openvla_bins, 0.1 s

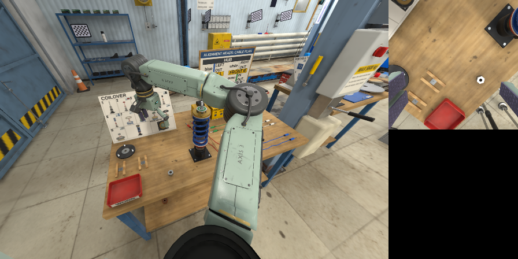R -180 -33 604, 5 70 72, 89 29 -34, 120. Base. Head 17 41. Camera 623, 0 -76 -65

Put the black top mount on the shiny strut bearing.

112 136 136 127 126 129 254 128 128 128 128 128
